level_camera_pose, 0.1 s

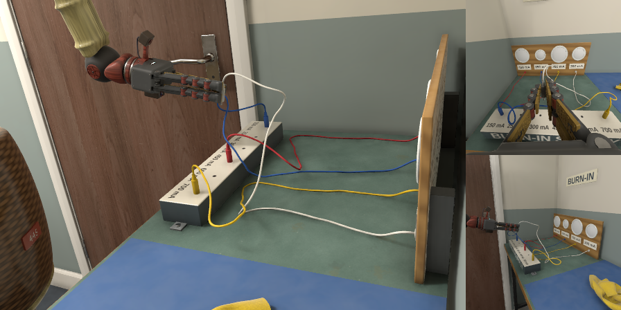R -65 225 902, 91 23 -35, -36 0 -93, 11. Base. Camera 411, -5 39 92, 99 12 0
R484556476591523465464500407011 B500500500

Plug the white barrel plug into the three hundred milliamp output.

R476560482593510464464500407000
